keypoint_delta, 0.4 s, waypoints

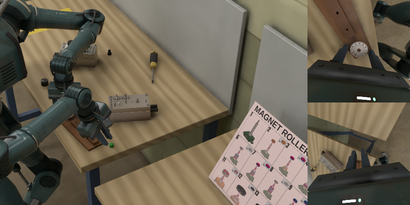R -128 1101 1180, 33 93 16, -46 30 -84, 15. L -295 1213 1445, -1 100 0, -100 -1 2, 63. Base. Camera 1247, 1 63 78, 100 -2 0

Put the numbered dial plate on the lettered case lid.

L499500501506500498497499498 B500500500
